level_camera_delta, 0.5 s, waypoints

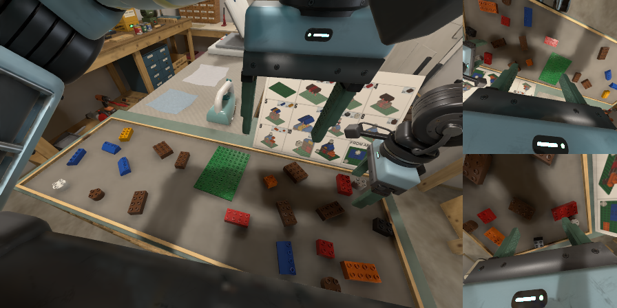R 313 340 191, 0 100 1, 45 0 89, 85. L 69 135 166, 0 100 0, -98 0 18, 84. Base. Head 10 49. Camera 442, 0 75 66, 100 0 0

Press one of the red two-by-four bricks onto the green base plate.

R459523482500570500499 L467629491500506500501 B500500500
